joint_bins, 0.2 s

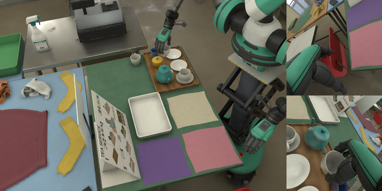R joints 12 137 -67 123 37 22 58, 266 -488 148, 0 1 -100, 96 28 0, 63, tips 14 8 124, 21 85 126, 4 87 125, -13 81 121, -28 82 109. L joints 40 100 -52 134 55 -47 53, 400 331 169, 0 1 -100, -100 0 0, 96, tips 15 12 123, 21 -106 124, 4 -106 125, -13 -107 122, -28 -104 102. Torso joints 303. Base. Camera 1158 661 1282, -35 -58 -73, -81 58 -7

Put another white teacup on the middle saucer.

146 129 109 145 130 118 112 126 129 128 128 128 128 128 128 128 128 128 128 128 128 128 128 128 128 128 128 128 128 128 255 128 128 128 128 128 128 128 128 128 128 128 128 128 128 128 128 128 128 128
